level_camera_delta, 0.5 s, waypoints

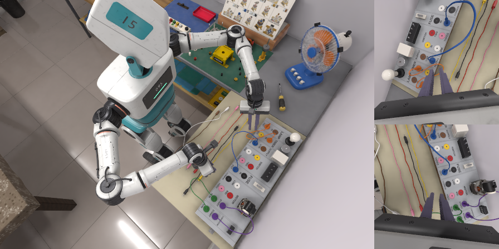R 62 965 194, 33 94 -2, 40 -16 -90, 18. L 285 974 403, 13 94 -32, -97 19 17, 18. Base. Camera 1096, -5 91 40, 100 6 0

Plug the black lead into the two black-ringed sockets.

R404521436470476557500 L448529532562527485500
